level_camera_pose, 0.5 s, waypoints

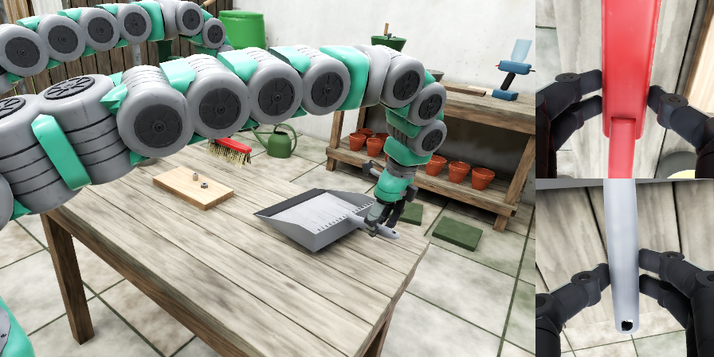R 270 451 665, -7 99 9, 76 0 66, 15, tips 0 -17 145, 12 16 146, -12 16 146. L -127 411 1054, 0 100 -1, -61 0 -80, 30, tips 0 24 145, 12 -23 146, -12 -23 146. Camera 519, 3 46 89, 100 -6 0
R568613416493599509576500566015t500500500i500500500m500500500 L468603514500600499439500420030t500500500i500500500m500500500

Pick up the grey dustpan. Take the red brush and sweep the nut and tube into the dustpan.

R553613416491599509569500573001t500529483i500477489m500477489 L453600501503600500491500400015t500469486i500524491m500524491
